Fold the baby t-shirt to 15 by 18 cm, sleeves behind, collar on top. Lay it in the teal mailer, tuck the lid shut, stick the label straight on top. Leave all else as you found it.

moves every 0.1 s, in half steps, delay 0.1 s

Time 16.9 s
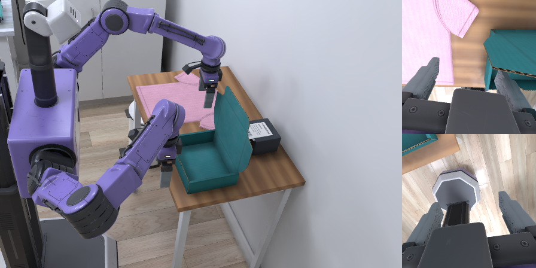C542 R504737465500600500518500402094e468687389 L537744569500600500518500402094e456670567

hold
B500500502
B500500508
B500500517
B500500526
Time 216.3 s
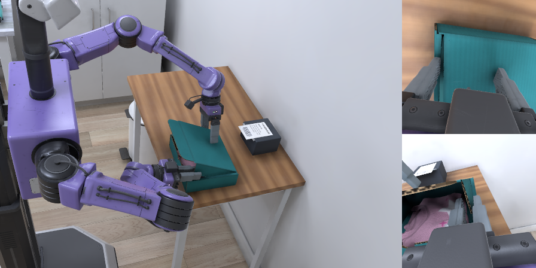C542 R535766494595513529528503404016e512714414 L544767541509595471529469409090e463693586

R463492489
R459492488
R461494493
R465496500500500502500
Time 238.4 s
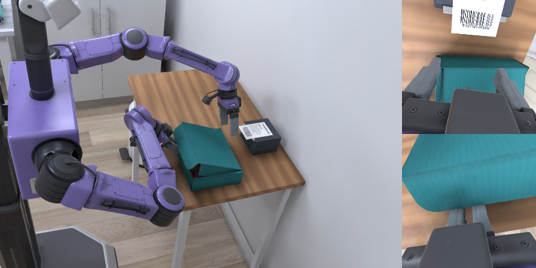C542 R517771526565573521531500405016e507737435 L562763550518594472528468410090e470698577

L452498485495502507500
L445500481495502507500e469482545
L439500480495502505500e468482549
L437500478495502505500
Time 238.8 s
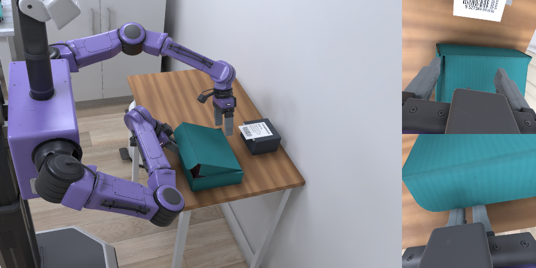C542 R517771526565573521531500405016e507737435 L555763547515594469528466410090e466695583

L439500478495502505500
L445500479
L460500484497502504500
L477500492
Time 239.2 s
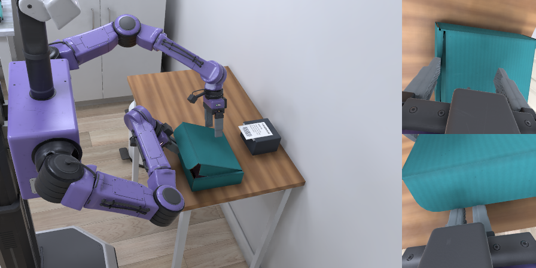C542 R517771526565573521531500405016e507737435 L546763544513593467528464411090e461692589

hold
hold
hold
hold
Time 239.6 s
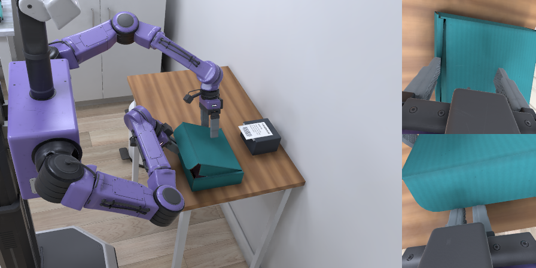C542 R517771526565573521531500405016e507737435 L544763543512593466528464411090e461692589

hold
L500504498
L503508496
L503512496
L502514498
L500514500
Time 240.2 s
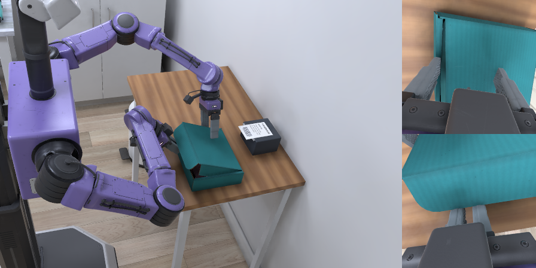C542 R517771526565573521531500405016e507737435 L544764543512593466528464411090e461693589

L500512500
L500510500
R498500500 L500508500
R488502498501500496500e494514501 L500508500
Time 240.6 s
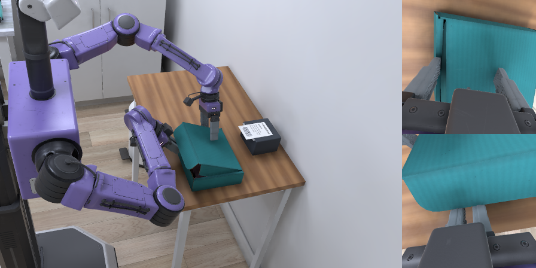C542 R517771526565573521531500405016e507737435 L544766543512593466528464411090e461693589

R477504494501500492500e491518502 L500508500
R467506492505500487500
R465504491505500485500 L500508500
R467500492505500483500
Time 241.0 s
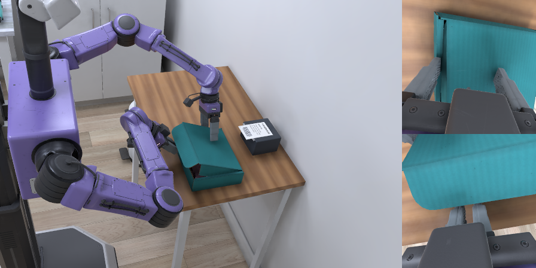C542 R513772526568570522531500405016e506740435 L544766543512593466528464411090e462694589

R471498494506500481500
R474496497506500479500
R482496499506500477500
R489492502508500477500
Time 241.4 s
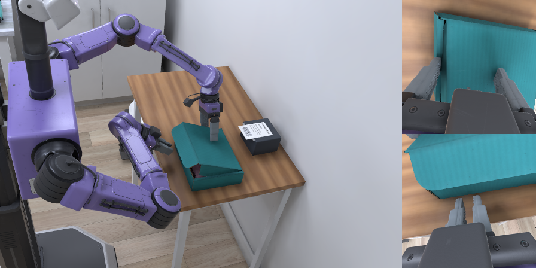C542 R508771525575561524531500405016e505742437 L544766543512593467528464411090e462694589

R495490503509500475500
R501488504508500477500
R503484505507500475500
R503482505506500477500
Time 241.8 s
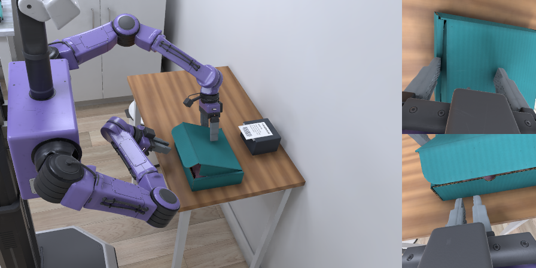C542 R507770525582550527531500405016e505742438 L544767543512593467528464411090e462694589

R505480505506500477500
R505480505508500479500
R506480503508500481500
R506480503505500483500
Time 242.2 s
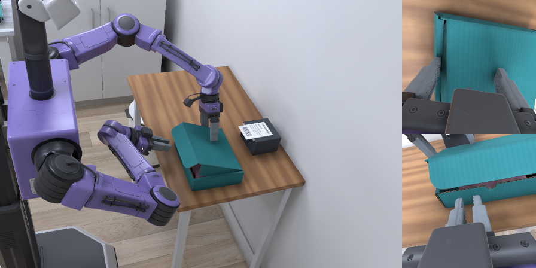C542 R508767526588539529531500405016e505742439 L544767543512593467528464411090e462694589

R506482503505500485500
R506486503
hold
hold
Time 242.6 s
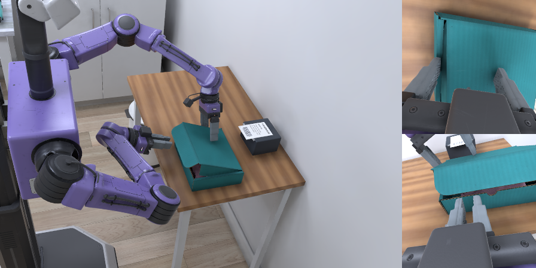C542 R509764526590531529531500405016e505741440 L544767543512593467528464411090e462694589

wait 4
R502502500
hold
hold
hold
R502498500 L498502500498500502500
R504494501 L498498498497500504500
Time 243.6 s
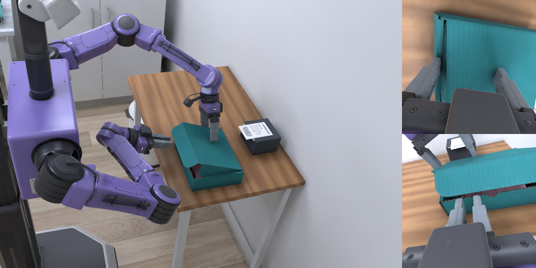C542 R509764526590531529531500405016e505741440 L544766543512593466528464411090e462694589

R506490501 L499496496
R506486501 L501496494
R506484501
R506484501
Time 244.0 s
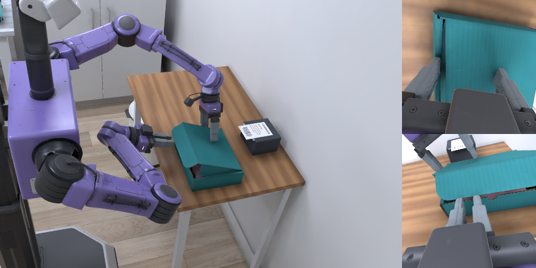C542 R510762526590531529531500405016e506740440 L544766542511593466529464411090e462694588

R506484503 L500502498
R506486503 L500508500
R504486503 L500510500
R504488501 L500514500
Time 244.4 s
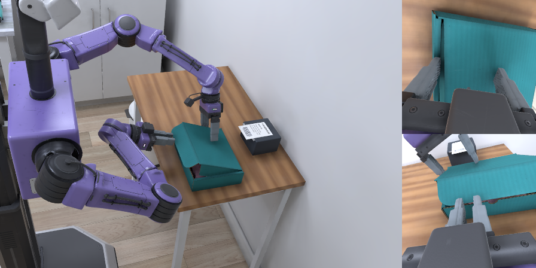C542 R511760527590531529531500405016e506739440 L545766542511593466529464411090e462694588

L500514500498500500500
hold
hold
hold
R506502503
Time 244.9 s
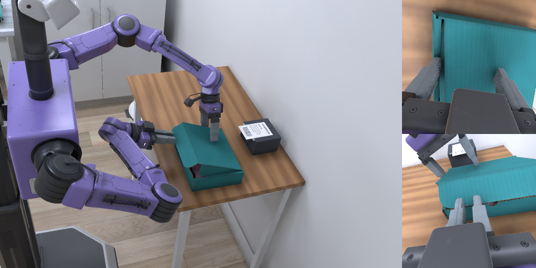C542 R511759527590531529531500405016e506739440 L544766542511593466529464411089e462694588

R507504503
R509508504
R509514504
R511518504501500496500
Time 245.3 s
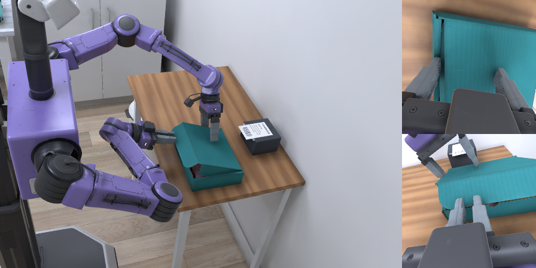C542 R512760527591531529531500405016e507738440 L544766542511593466529464411089e462694588

R513520505501500492500
R515520505504500489500
R515520505505500485500
R517518507505500483500
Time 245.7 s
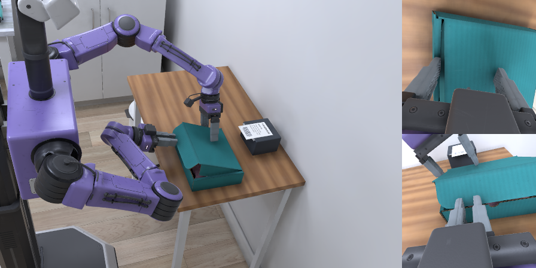C542 R514762527592525530531500405016e507737440 L544766542511593466529464411089e462694588

R517518507506500479500
R519516508508500477500
R521514508508500477500
R521512506506500481500
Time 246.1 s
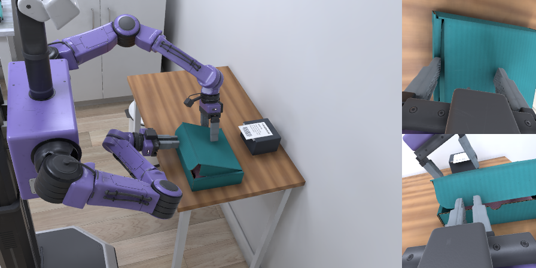C542 R516765528594513530531500405016e506738442 L544766542511593466529464411089e462694588

R521510506505500485500
R521508506502500490500
R519506506
R519506506500500498500
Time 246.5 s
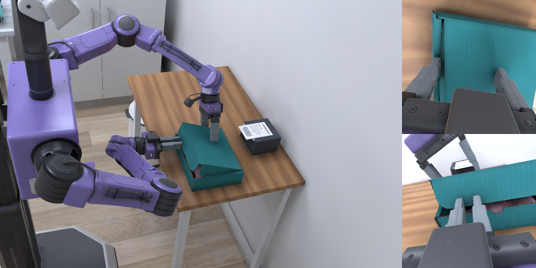C542 R519766529595505531531500405016e506737443 L544766542511593466529464411089e462694588

R517504505
R513504505
hold
hold
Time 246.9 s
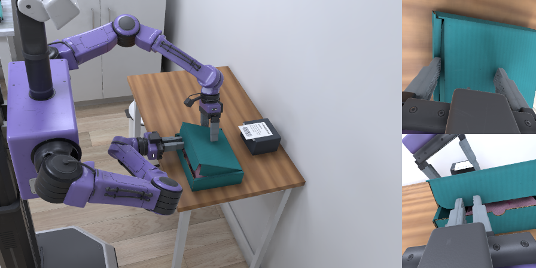C542 R520766530595505531531500405016e507736443 L544766542511593466529464411089e462694588

hold
L500514500500500502500
L500516500502500502500
L500516498506500503500
L500518498507500503500
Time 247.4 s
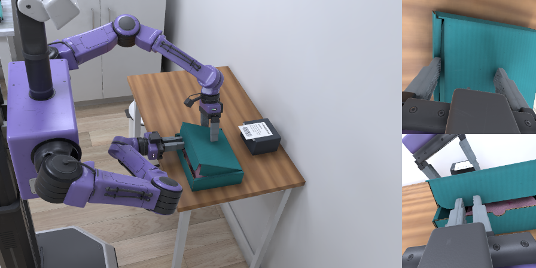C542 R520766530595505531531500405016e507736443 L545766542511594467529465411089e462694588

L500520498509500504500
L500520498511500504500
L500522498513500505500e514502482
R506498501 L501522496515500505500e514506482
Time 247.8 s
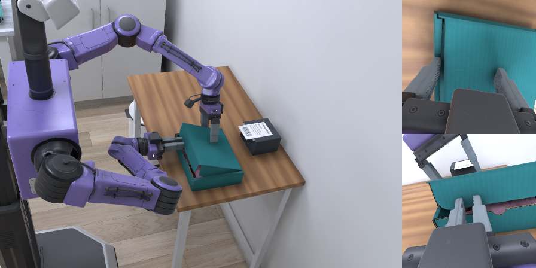C542 R520767530595505531531500405016e506736443 L545767542510595471529469409090e464692585

L501522496515500507500e514504478
L501520496513500507500
L501520496513500505500
L500520498513500505500
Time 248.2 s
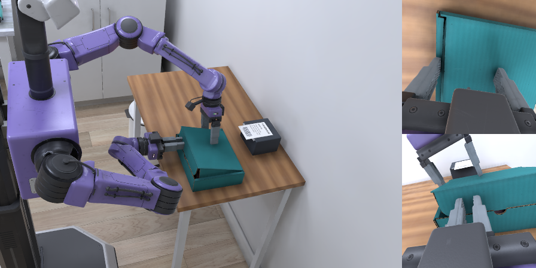C542 R520767530595505531531500405016e507736443 L545768542507597477530476408090e466692582

L500522498513500505500
L500522498513500505500
L500520498511500504500
L500520498509500504500
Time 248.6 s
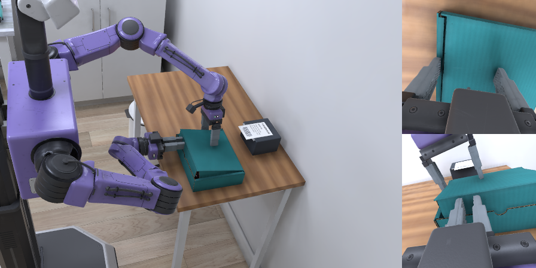C542 R520766530595505531531500405016e507736443 L545769542505599484530483406090e467691579

hold
hold
hold
hold
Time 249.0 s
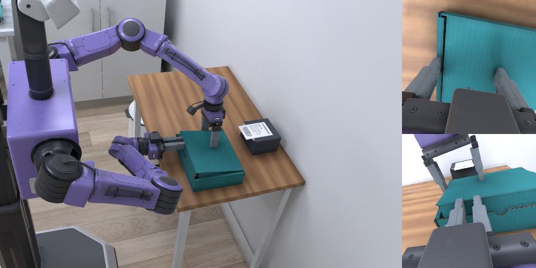C542 R520766530595505531531500405016e507736443 L545769542504599487530486406089e468691578

hold
R496494497499500504540
R491488496497500507540 L500512498
R489482494495500515533 L500498498
R494482491492500521500 L498480500
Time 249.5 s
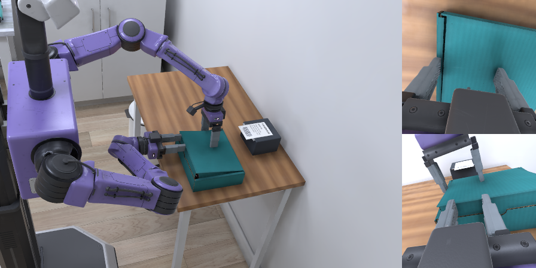C542 R520765529595507531531500405060e507736443 L545769542504599488530487406090e468691578

R500480488491500527500 L498464500
R503480484490500529500 L498452502
R504478480490500533500e513482466 L500456502494498497500
R506478477489500535500 L500468502489498496500
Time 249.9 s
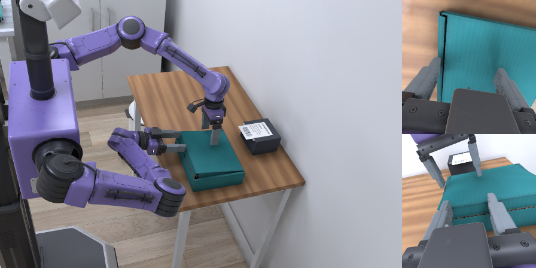C542 R519762527593522530531500405060e509733438 L544764542504599487530487406090e467688578

R507482475489500537500 L503478505481496494500
R507486475489498537500 L503484507477496492500
R504490476489498539500 L504486509475494491500
R504494476487500538500 L504488513474494489500
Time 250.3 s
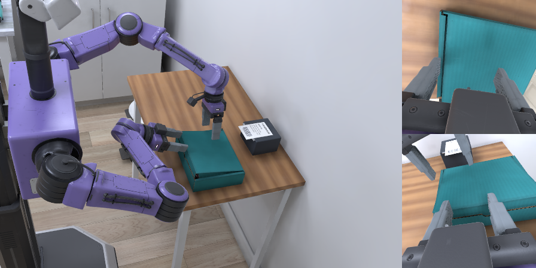C542 R521760524587541529531500405060e511729432 L545761542508597478531477408090e463688583

R504498480487500538500 L505488515474494489500
R507504483487500538500 L506488520474496489500e475526546
R511504486486500540500e504488478 L510488522473496491500
R514504488487500538500e503490484 L510490524473496491500
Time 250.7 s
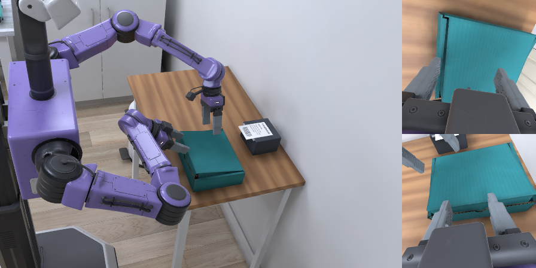C542 R521759521576560525532500405060e512726429 L546759545514593465532462413090e460691590

R516504491489500539500e502490488 L511492527473494491500
R520504494489500537500e501492492 L511492529474494489500
R521504496489500535500 L510492530476494489500
R521504498490500533500 L510494532478496490500
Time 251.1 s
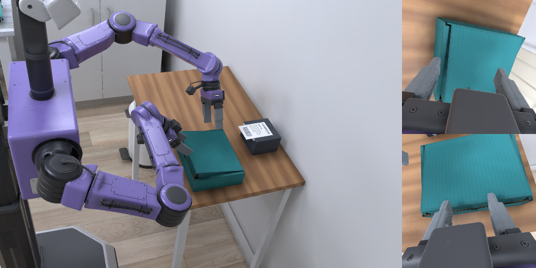C542 R524760519562576521532500405060e512725427 L547757549520586453532449420090e456696596

R520504500490500531500 L510494532477496492500
R522504500490500529500 L510496530479496492500
R520502500491500527500 L510496530481496492500
R518502501491500525500 L509498526485496493500
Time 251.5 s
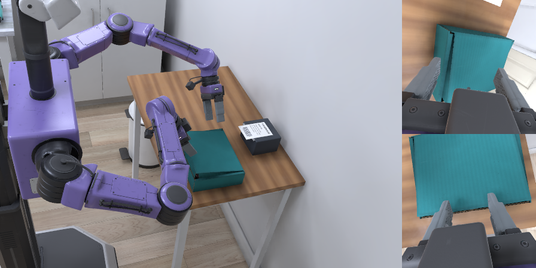C542 R527761519549586516532500405060e512723428 L549757554525579443531438428090e454700599

R512500500495500517500 L506496520489498496500
hold
L501498504
hold
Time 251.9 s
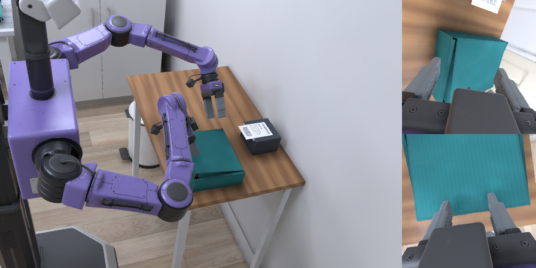C542 R529761519540590513532500405060e512722429 L550756557527574439531433432090e453702600

hold
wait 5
R498502500
R498506500e498512500
R498512500
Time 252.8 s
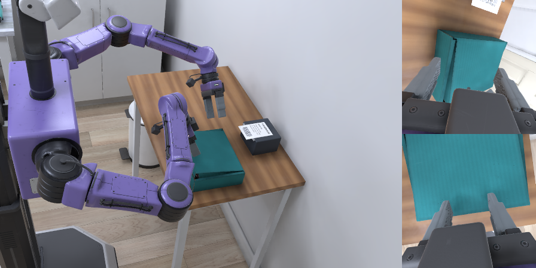C542 R529761519540591513532500405060e512723429 L550756557527574439531433432090e453702600

R500514500
R500514500
R500514500
R500514500
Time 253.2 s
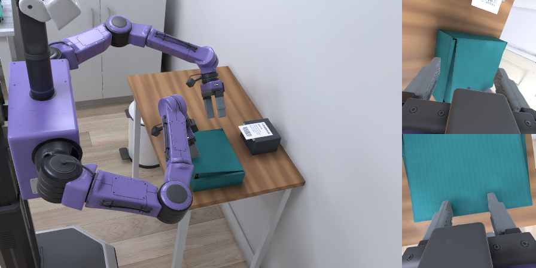C542 R529763519540591513532500405060e512724429 L550756557527574439531433432090e453702600

R500516498
R500516498
R500518498
R502516500
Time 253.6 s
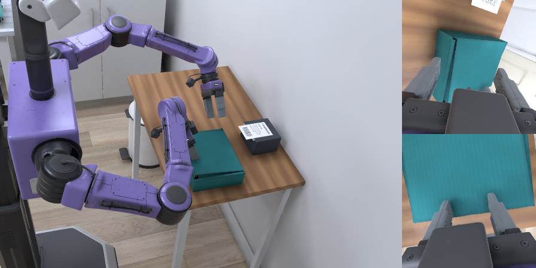C542 R529765519540591513532500405060e512725428 L550756557527574439531433432090e453702600

R500516500
R502514500
R500516500
R502516500
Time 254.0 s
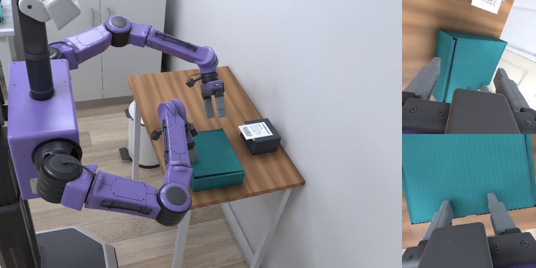C542 R529768519540591513532500405060e512726428 L550756557527574439531433432090e453702600

R500516500e496514499
R500516500
R500516500
R500514500
